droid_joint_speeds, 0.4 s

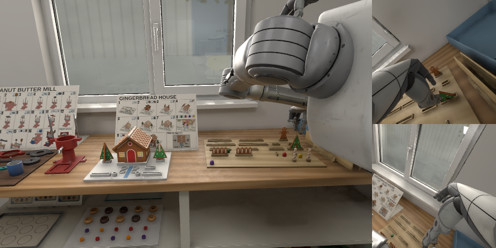R joints 97 57 -41 109 -103 93 -106, 539 -56 1395, 17 28 -94, 98 4 19, 104, tips 9 -10 133, 25 112 135, 7 113 135, -11 113 131. L joints 78 9 -88 97 35 -87 104, 574 -194 963, 5 0 -100, -99 11 -5, 15, tips 15 -28 134, 16 -73 136, 7 -46 80, -11 -44 71. Torso joints 790. Base. Camera -308 477 1281, 95 -15 -27, -16 -99 -2

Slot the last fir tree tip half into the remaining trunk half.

[0.00, 0.01, 0.00, 0.00, 0.00, 0.00, 0.00, 0.00, 0.000, 0.000, 0.000, 0.000, 0.000, 0.000, 0.000, 0.000, 0.000, 0.000, 0.000, 0.000, -0.01, -0.01, 0.00, -0.01, -0.01, 0.01, 0.00, 0.86, 0.000, 0.000, 0.000, 0.000, 0.000, 0.000, 0.000, 0.000, 0.000, 0.000, 0.000, 0.000, 0.000, 0.000, 0.000, 0.000]
